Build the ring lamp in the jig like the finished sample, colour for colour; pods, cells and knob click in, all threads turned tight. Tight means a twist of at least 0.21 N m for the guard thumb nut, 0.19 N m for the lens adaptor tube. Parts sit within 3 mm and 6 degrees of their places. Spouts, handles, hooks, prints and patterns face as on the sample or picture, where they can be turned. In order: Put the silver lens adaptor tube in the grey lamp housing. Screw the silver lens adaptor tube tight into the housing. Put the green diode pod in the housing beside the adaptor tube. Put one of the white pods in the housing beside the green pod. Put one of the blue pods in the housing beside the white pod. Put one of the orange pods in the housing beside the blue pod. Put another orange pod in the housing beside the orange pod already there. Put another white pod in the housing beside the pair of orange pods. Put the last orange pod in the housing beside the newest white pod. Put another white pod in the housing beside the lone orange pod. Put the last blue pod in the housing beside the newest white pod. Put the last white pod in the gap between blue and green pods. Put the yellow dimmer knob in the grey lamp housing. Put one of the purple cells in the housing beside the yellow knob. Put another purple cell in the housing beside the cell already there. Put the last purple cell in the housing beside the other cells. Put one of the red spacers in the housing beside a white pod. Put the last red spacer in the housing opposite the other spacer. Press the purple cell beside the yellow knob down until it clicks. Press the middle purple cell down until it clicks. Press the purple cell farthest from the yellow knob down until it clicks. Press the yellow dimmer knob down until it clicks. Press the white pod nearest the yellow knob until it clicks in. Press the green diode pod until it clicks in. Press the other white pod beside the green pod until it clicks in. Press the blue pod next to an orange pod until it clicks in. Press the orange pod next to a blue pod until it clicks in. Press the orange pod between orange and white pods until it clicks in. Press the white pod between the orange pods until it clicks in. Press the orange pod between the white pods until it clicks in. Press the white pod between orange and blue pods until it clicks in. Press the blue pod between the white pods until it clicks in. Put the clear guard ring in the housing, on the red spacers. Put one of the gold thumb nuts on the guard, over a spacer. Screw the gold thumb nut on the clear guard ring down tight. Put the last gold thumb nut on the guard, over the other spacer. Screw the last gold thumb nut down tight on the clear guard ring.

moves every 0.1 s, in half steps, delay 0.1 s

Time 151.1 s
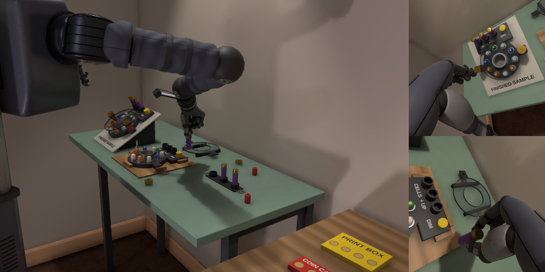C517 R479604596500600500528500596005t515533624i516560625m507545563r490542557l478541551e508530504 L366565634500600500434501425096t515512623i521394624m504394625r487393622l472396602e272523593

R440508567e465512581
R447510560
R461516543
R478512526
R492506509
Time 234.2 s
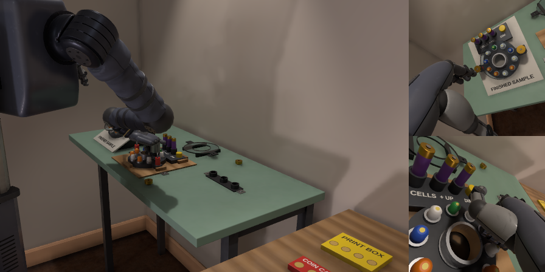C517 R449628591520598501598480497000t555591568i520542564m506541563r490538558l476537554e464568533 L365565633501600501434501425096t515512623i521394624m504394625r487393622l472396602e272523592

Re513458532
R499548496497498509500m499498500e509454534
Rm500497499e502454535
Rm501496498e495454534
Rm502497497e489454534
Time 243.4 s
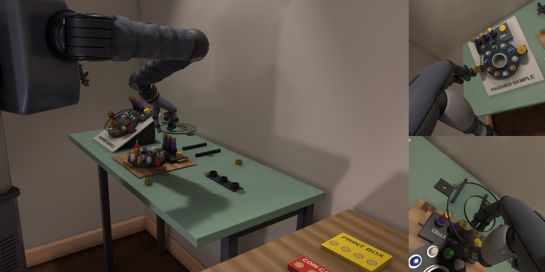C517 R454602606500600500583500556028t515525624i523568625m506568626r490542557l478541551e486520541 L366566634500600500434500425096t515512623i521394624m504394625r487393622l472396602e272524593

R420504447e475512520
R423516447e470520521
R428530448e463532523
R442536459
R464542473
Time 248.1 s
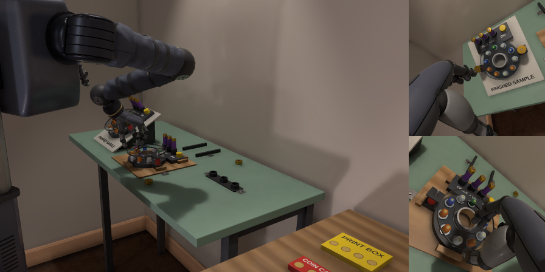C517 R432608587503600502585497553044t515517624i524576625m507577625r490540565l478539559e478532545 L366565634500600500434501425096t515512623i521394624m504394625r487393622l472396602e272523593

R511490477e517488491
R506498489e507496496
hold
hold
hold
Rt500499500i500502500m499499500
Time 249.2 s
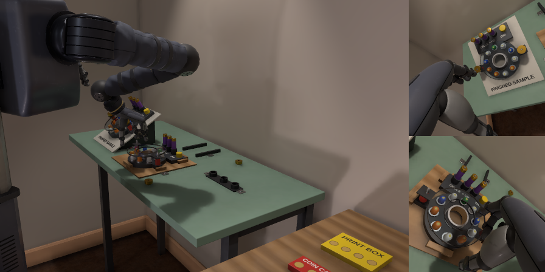C517 R433606584503600502585497553066t515493625i518602625m506545587r490540566l478539559e480531544 L366565634500600500434500425096t515512623i521394624m504394625r487393622l472396602e272523592

Rm500499488
Rm500499494
Rm500500496
R506502489t499513502i499492502
R515508467t499517502i499489502
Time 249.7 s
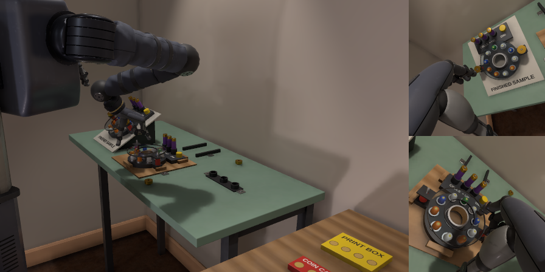C517 R433607584503600502585497553069t515490624i516604624m506544574r490540566l478539559e481531544 L366565634500600500434500425096t515512623i521394624m504394625r487393622l472396602e272523592

R526516445499502501500i500489501
R536522426t500510500i500489500
R542526418500504503500t500509499i500490499e544510456
R542528415500504503500t500510500i500489500e544508453
R542530415499504501500t500511500i500488500e539514449
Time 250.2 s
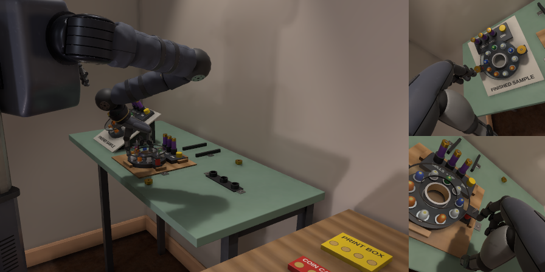C517 R442612565501600501586498551038t515511624i515585625m506544574r490540566l478539559e491533533 L366565634500600500434500425096t515512623i521394624m504394625r487393622l472396602e272524593

R540532416497504500500t501500500i500498500
R535530428499504501500t500504500i500495500m500500499r500500499e535530436
R528528446499504501500t500500499m501500500r499500500e526532442
R517522466499504501500t500503500i500495500
Rt500504500i500495500m500500501
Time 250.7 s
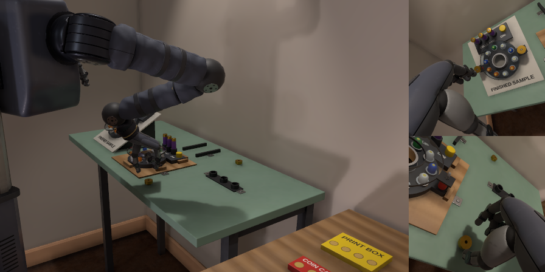C517 R450620548500600500588500548029t515516624i515577625m507544574r490540566l478539559e499540519 L366565634500600500434500425096t515512623i521394624m504394625r487393622l472396602e272523592

R500502500
Rt501510498i501490498m500500498r500500498l501500498
Rt500502500i500497500m500500499r501500500l501500500
R501508501i500502500m500500501
R501524501m500500501r500500501e497528483
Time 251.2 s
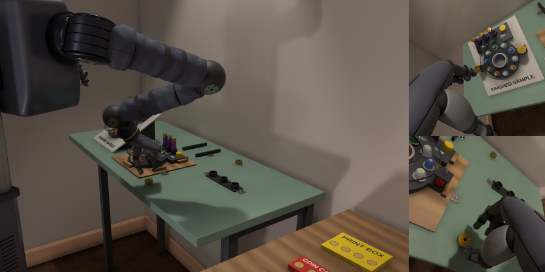C517 R450621548500600500588500548020t515522624i516571625m506544574r490540566l479539559e499540518 L366565634500600500434501425096t515512623i521394624m504394625r487393622l472396602e272523593

R500534503l500500501e496536479
R501534501t500499500
R501526501
R500520500e497518492
R500512500e499516490
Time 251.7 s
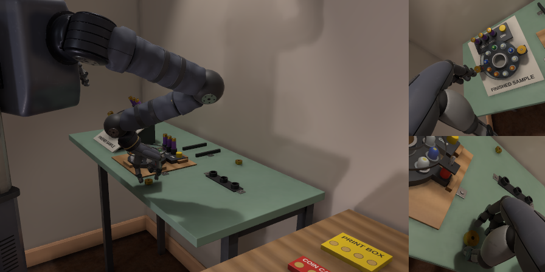C517 R450629548500600500588500548023t515520624i515574625m506544574r490540566l479539560e497547515 L366565634500600500434500425096t515512623i521394624m504394625r487393622l472396602e272523593

Re499508493
hold
hold
hold
R499500499t500505500i500496500
hold
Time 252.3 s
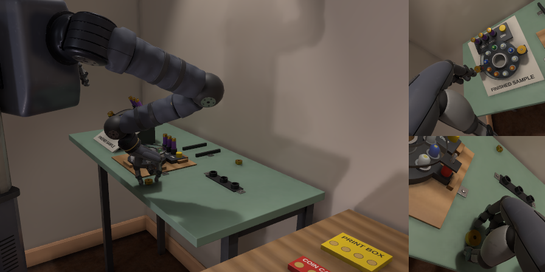C517 R450629548500600500588500548023t515520624i515574625m506544574r490540566l479539560e497548514 L366565634500600500434500425096t515512623i521394624m504394625r487393622l472396602e272523593

R500500497t500505500
Rt500504500i500496500
Rt500504500
Rt500504500i500496500
Rt500505500i500496500
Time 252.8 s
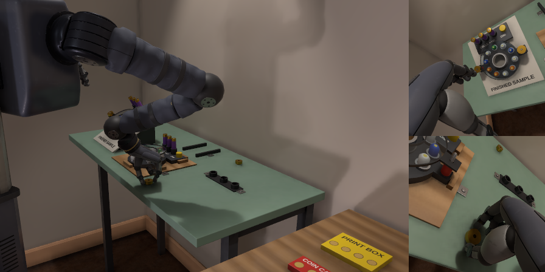C517 R450629548500600500588500548013t515528625i516568625m506544574r490540566l479539560e497548514 L366565634500600500434500425096t515512623i521394624m504394625r487393622l472396602e272523593

R500496503t500499500i500496500
R502482513500498500500t500504499i500496499
R503464528500496500500t501510497i501491497m500500497r500500497l500500498
R505448549500490500500t501516495i501488496l501500497
R505442564500482500500m500500497r500500497e510448524
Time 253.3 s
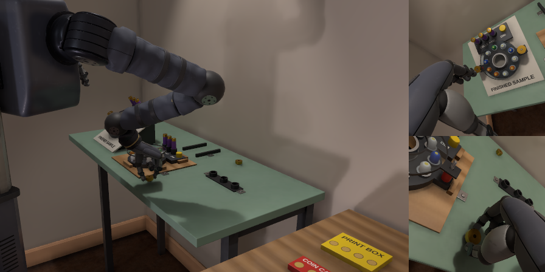C517 R451624552500600500587500550011t515529624i515565625m507544573r490540565l479539559e499544516 L366565634500600500434501425096t515512623i521394624m504394625r487393622l472396602e272523593

R508442572500478500500i502488497m500500497r500500497l501501497e510440524
R509446576500476500500m500500497r500500497e509442520
R509452579500476500500i502487496m500500497l500500498e504448518
R509462576500478500500t501513497i502486496m500500497r500500497l500500498e502460516
R508482564500478500500e499472513
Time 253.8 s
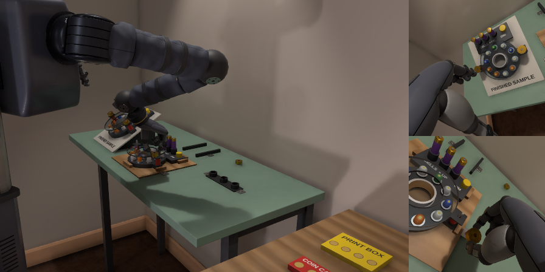C517 R453610572500600500575500567009t515530624i515566625m507544568r490540561l479540555e500530521 L366565634500600500434501425096t515512623i521394624m504394625r487393622l472396602e272523593

R506504542503478500500m500500497r500501497l500501498
R503508520503486500500
Rt501513496m500500497r500501498l500501498
R500500500500500500500
hold
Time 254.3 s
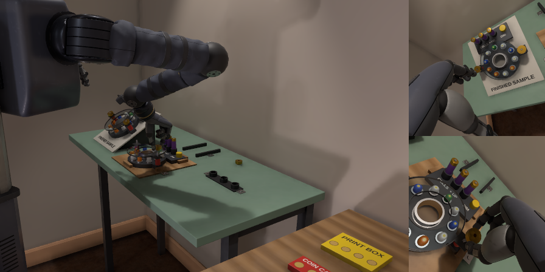C517 R454610580500600500566500575010t515530624i516566625m507544564r490541557l478541552e500528522 L366565634500600500434500425096t515512623i521394624m504394625r487393622l472396602e272523593

Rm500501499r500501499l500501499
hold
hold
R499504496
R497508494
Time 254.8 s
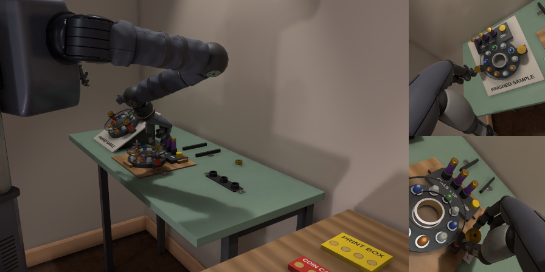C517 R454610580500600500566500575010t515530624i516566625m507545563r490542556l478542551e500528522 L366565634500600500434500425096t515512623i521394624m504394625r487393622l472396602e272523593

R497510497
R499508499
R500508500
R500510500
R500514500
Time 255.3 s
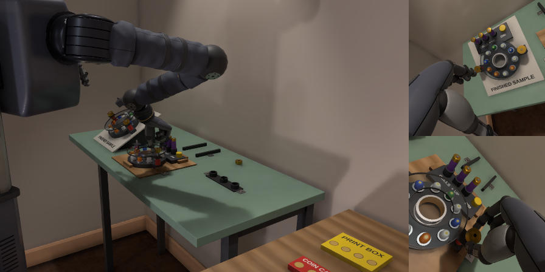C517 R454613579500600500566500575010t515530624i516566625m507545563r490542556l478542551e500530522 L366565634500600500434500425096t515512623i521394624m504394625r487393622l472396602e272523593

R500516500
R500512500
hold
hold
R507500507t501510497i501490497r500501500
R513500518500498500500t500503499i500496499
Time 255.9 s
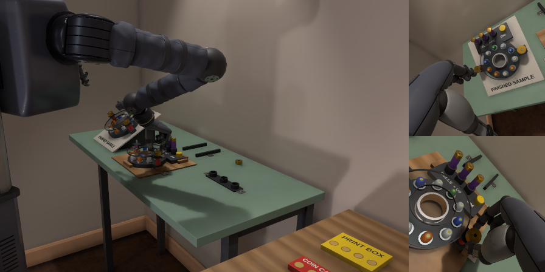C517 R454615579500600500566500575010t515530624i516566625m507545563r490542556l478542551e499532522 L366565634500600500434501425096t515512623i521394624m504394625r487393622l472396602e272523593

R504500530500484500500t500499500i500501500r500499500e497486509
R492500540500470500500t501500500i500504501r500499500e497478514
R496500544500464500500t502502500i500507501
R507500541501462499500t501502499i500506500
R520498531503462500500t500499499i500505500m500499505r500499502l500498504
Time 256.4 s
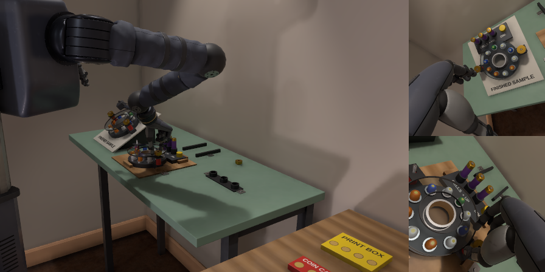C517 R454615587500600499549501587020t516522625i516569625m507545563r490542556l478542551e499527524 L366565634500600500434501425096t515512623i521394624m504394625r487393622l472396602e272524592

R527500513501462501500t498498499m500499506r500499506l500499503
R527500493500462500500t497496499m500500506r500499505l501498506e521474470
R522500480500462500500t495496500m500500506l501499503e521476467
R511504469500462500500t493492500i499501500m500500505r499501504l500500502e524488459
R495506459500460500500t493489501m499499504l500500502e520500460
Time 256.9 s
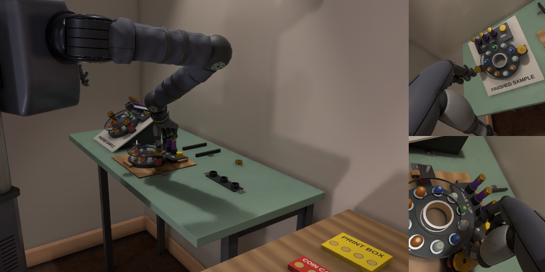C517 R459615589500600500516500599015t517528623i516573625m507544571r491540561l479539556e504522516 L366566634500600500434500425096t515512623i521394624m504394625r487393622l472396602e272524592

R477504461500460500500t496487502e513500473
R462502471500460500500t500487502m500500501r500500502
R453500488500462500500t504492501l501500502
R455500506500462500500t504498501r500499501
R465500521499462501500t503504500
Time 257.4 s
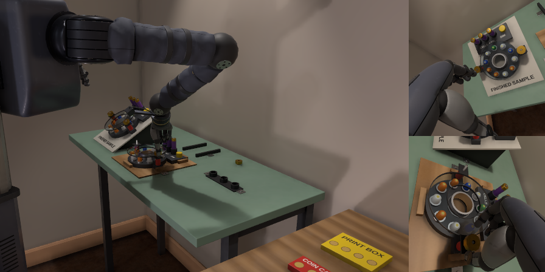C517 R451615582500600500481500598030t512514624i515573625m506543574r490541566l479539559e505520516 L366565634500600500434501425096t515512623i521394624m504394625r487393622l472396602e272523593

R478500528499462501500t502506500
R493498530500462500500t501508500
R506500525500462500500t500506500
R520500517500464500500t498505499
R528500505500466500500t497503499
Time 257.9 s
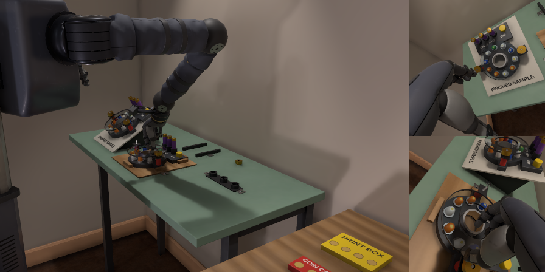C517 R448615589500600500448500585021t518522625i515573625m507543574r490540566l479539559e497508529 L366565634500600500434501425096t515512623i521394624m504394625r487393622l472396602e272523592

R527500496503472500500t496499500
R518502487500480500500e501490496
R514504483499486499500t497494501e508500489
R511502480497486500500t500493501
R508500483499486501500t502491501
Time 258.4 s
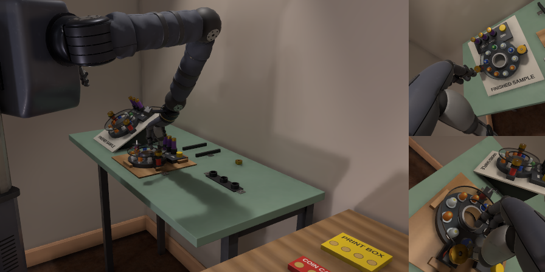C517 R452615588501600500431500573016t512527623i515573625m507543574r490540566l479539559e496505530 L366565634500600500434500425096t515512623i521394624m504394625r487393622l472396602e272524593

R501502476500482500500t503490501
R496502465500472500500t503492501
R486502458499466501500t505493501
R470500462499462501500t506497501
R460498475500462500500t506501500
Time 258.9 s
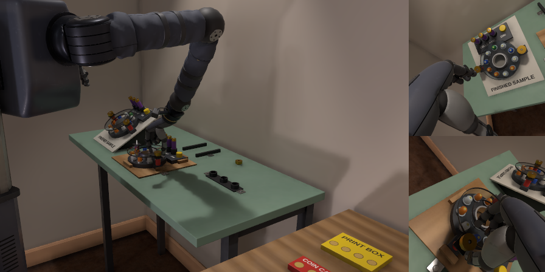C517 R451616580500600500416500554029t514514625i515573625m507543574r490540566l479539559e497505528 L366565634500600500434500425096t515512623i521394624m504394625r487393622l472396602e272524593

R460498495500464500500t503504500
R468500510500464500500t500505500e480510526
R478500520500462500500t498506500e483518523
R493500524500462500500t496505499e485526521
R510500524500462500500e493528510
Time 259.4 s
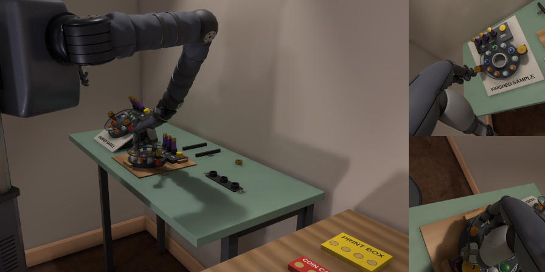C517 R443615581500600500402500522024t518520625i515573625m507543574r490540566l479539559e492508535 L366565634500600500434501425096t515512623i521394624m504394625r487393622l472396602e272523593

R523502514499462501500t497501499e499536504
R535502504500464500500t497498500e506530497
R535502487500464500500t498497501e513528487 Le500500500
R534502471500464500500t500493501e518528479
R531502471500472500500t502493501e517524480
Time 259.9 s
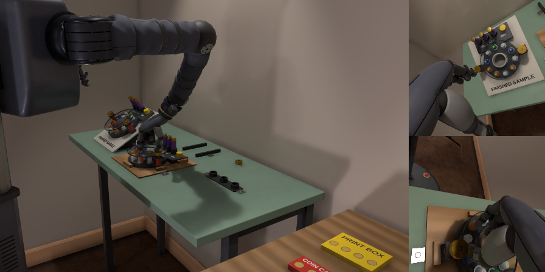C517 R449615582500600500401500487018t510525623i515573625m507543574r490540566l479539559e494516533 L366565634500600500434500425096t515512623i521394624m504394625r487393622l472396602e272523592

R530502481500486500500t507493501e514518483
R520500491t509497501e510510487
Rt506500501e504506496
R500498503t501502500
hold
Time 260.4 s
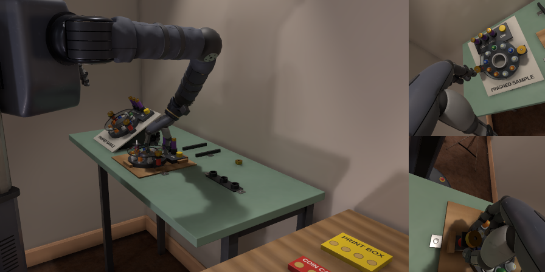C517 R454616579500600500403500477026t516518625i515573625m507543574r490540566l479539560e496519530 L366565634500600500434501425096t515512623i521394624m504394625r487393622l472396602e272524593

hold
hold
R496500496
R489500492e503506497
R487500479500494500500e508508489
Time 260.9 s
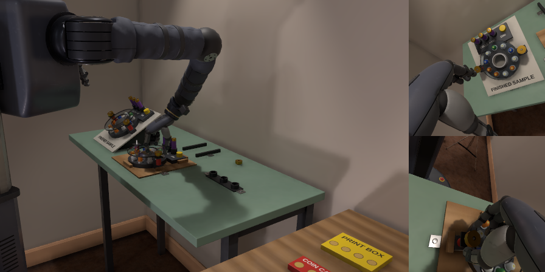C517 R453616579500600500403500477024t515520624i515573625m507543574r490540566l479539560e496519530 L366565634500600500434501425096t515512623i521394624m504394625r487393622l472396602e272524593

R487500468500486500500t500501500e510508487
R480500466500484500500
R469500478500484500500t500504500
R465500499500484500500
R469500517500484500500t499504500
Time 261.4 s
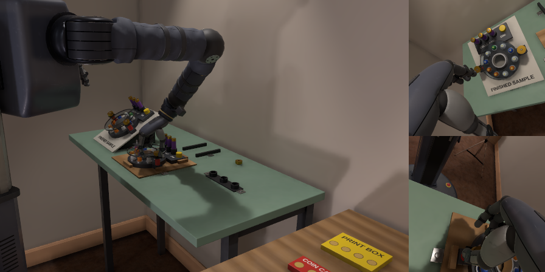C517 R448616572500600500406500466024t516519625i515573625m507543574r490540566l479539560e496519530 L366565634500600500434501425096t515512623i521394624m504394625r487393622l472396602e272524593

R483500531500484500500
R499500538500484500500t493501499
R519502532500484500500
R534502522500484500500t493493500
R544502504500484500500t496489501
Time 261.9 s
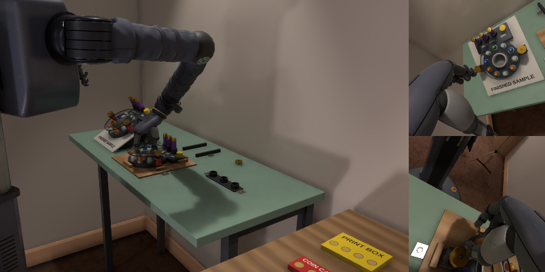C517 R446615579500600500412500453013t514531622i515573625m507543574r490540566l479539560e491522536 L365565634501600500434501425096t515512623i521394624m504394625r487393622l472396602e272524592

R545504486500484500500t499487502
R534504469500484500500t503488502
R517502457499484499500t508493502
R495500459499486499500t510499501
R480500469500486500500t507503500
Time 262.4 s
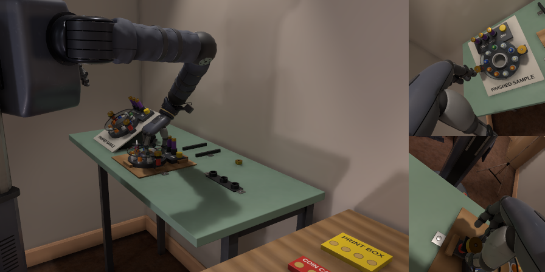C517 R453616573500600500420500440031t512513625i515573625m507543574r490540566l479539560e493521534 L366565634500600500434500425096t515512623i521394624m504394625r487393622l472396602e272524593

R469500486500484500500t504506500
R468500504500484500500t501507500
R473498521499484501500t498508500
R483500534500484500500t493507499
R500500540501482501500t488503500
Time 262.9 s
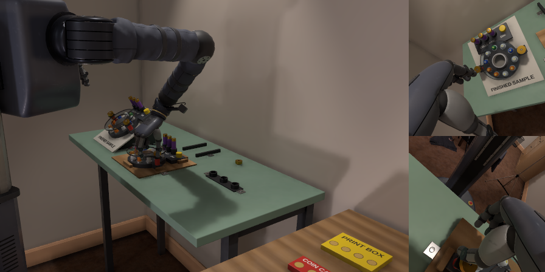C517 R447616572500600499429500430021t526523624i515573625m507543574r490540566l479539560e489521538 L366565634500600500434501425096t515512623i521394624m504394625r487393622l472396602e272524593

R520502537501482501500t488496500 L497502503
R538504524500484500500t490489501
R550504504501484499500t495484502
R545504483500484500500t500483502
R535502467499484499500t507487502 L506498497
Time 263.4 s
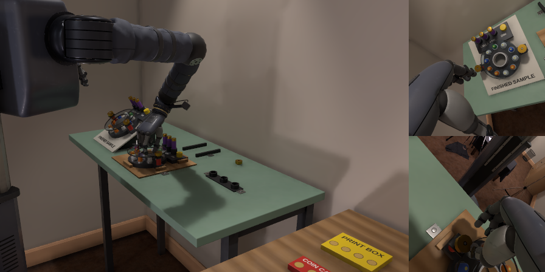C517 R452616577500600501441500419022t504521623i515573625m507543574r490540566l479539560e487522540 L365565634501600500434501425096t515512623i521394624m504394625r487393622l472396602e272523592

R514502457499486499500t510496502e521500479 L503498497
R493500459499486499500t510503501e515502484
R474500475500484500500t506506501
R466498492500484500500t503510500
R468498510500484500500t499511500
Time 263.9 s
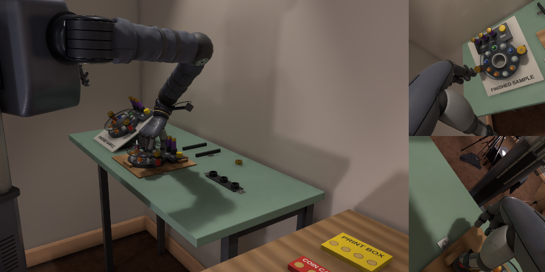C517 R452616569500600500453500412032t520511625i515573625m507543574r490540566l479539560e489522538 L366565634500600500434500425096t515512623i521394624m504394625r487393622l472396602e272523593

R475500526500484500500t494510499
R488500538501482501500t492504499e470520524 L497500500
R505500547501482501500t489496500e476528516
R529502545500482500500t489490501e483534509
R546502539500484500500t492484503e489526506
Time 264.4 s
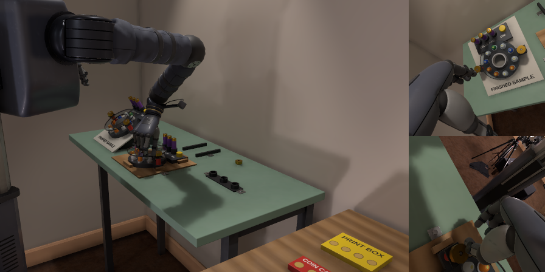C517 R449616575500600500467500406008t515536621i515573625m507543574r490540566l479539560e483527542 L365565633501600501434501425096t515512623i521394624m504394625r487393622l472396602e272523592

R541504524t499480503e496514501 L506502503
R524502510t504485502
Rt504497501
Rt504503500
hold
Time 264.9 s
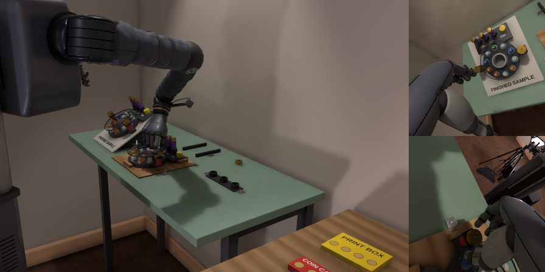C517 R456616579500600500472500404028t512516625i515573625m507543574r490540566l479539560e483528543 L366565634500600500434500425096t515512623i521394624m504394625r487393622l472396602e272524593

hold
R497502492
R496502482t501501500
R508500474
R518498470
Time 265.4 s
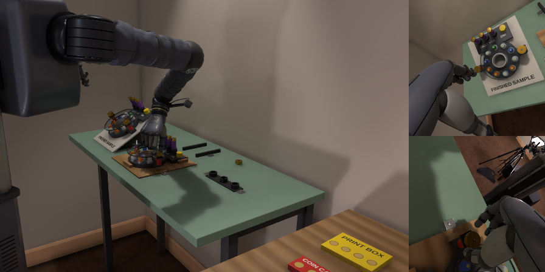C517 R455616577500600500472500404026t514517624i515573625m507543574r490540566l479539560e485528541 L366565634500600500434500425096t515512623i521394624m504394625r487393622l472396602e272523593

R511500463t501505500
R495500462
R477500469t500507499
R463500483t498508499
R459500505
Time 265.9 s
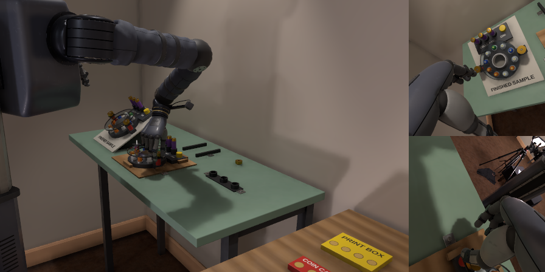C517 R455616569500600500471500404024t519520624i515573625m507543574r490540566l479539560e489527537 L366565634500600500434500425096t515512623i521394624m504394625r487393622l472396602e272523593

R465500524t494503500
R482500538t493498500
R502500544t493493501
R524500544t496490501 L501500501
R541500538t500488502
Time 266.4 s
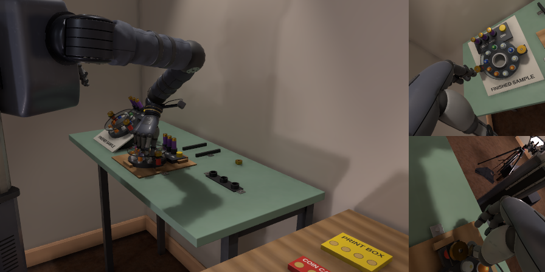C517 R450616576500600500472500404014t511530623i515573625m507543574r490540566l479539560e483528542 L366565634500600500434501425096t515512623i521394624m504394625r487393622l472396602e272523592

R534500522t504489502
Rt504495501
Rt503500500
Rt502502500
R499500501
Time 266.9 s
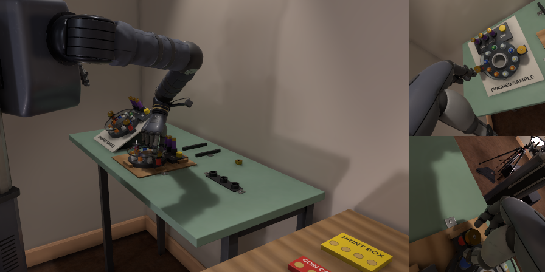C517 R455616579500600500472500404025t514518625i515573625m507543574r490540566l479539560e483529543 L366565634500600500434501425096t515512623i521394624m504394625r487393622l472396602e272523593

hold
hold
Re506524489
Re508542480
Re507546479
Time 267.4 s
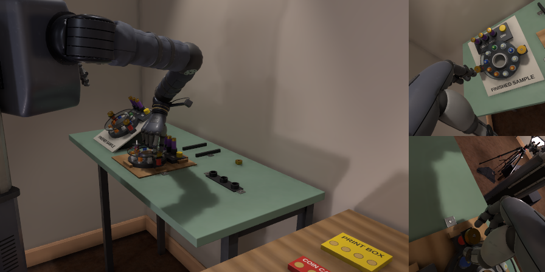C517 R455616580500600500472500404024t515520625i515573625m507543574r490540566l479539560e483533540 L366565634500600500434501425096t515512623i521394624m504394625r487393622l472396602e272523592

Re504546479
Re501544482
Re497542483
Rt500506500i500495500e494538486
R501500501500502500500i500490500
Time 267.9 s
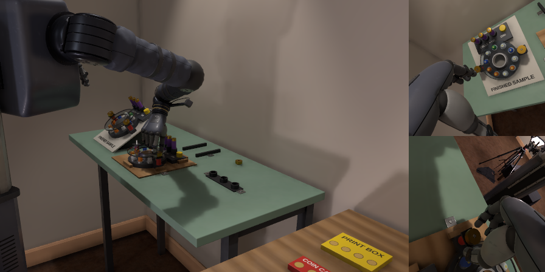C517 R455616580500600500472500404023t515520625i515573625m507543574r490540566l479539560e483545536 L366565634500600500434501425096t515512623i521394624m504394625r487393622l472396602e272523592

R501502501501504499500t500506500i500495500
R501500501501506499500t500505500i500495500
R500500500500510500500t500501500i500498500
R500500500500520500500t501506498i501492498r500500499l500500499
R500500500500534500500t501512496i502485496m500500497r500500497l500500497
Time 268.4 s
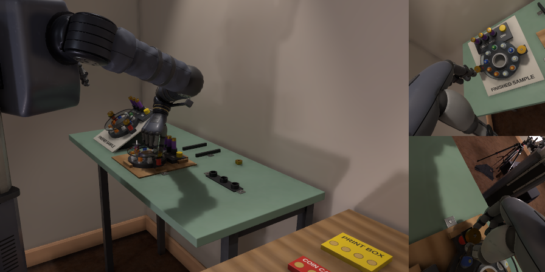C517 R455616580500600500465500406013t515527625i515567626m507543574r490540566l479539559e484546534 L366565634500600500434501425096t515512623i521394624m504394625r487393622l472396602e272523592

R500500500500564500500t501511497i502487496
R500500500500590500500t502511497i502487496m500500497r500500497
R503500500500602500500t502512497i502486496m500500497r500500497l501501498
R503500500501606501500t502515496i502484495m500500497l501501498
R501500501501606501500t503517495i503482494m500500497r500500497l501501498
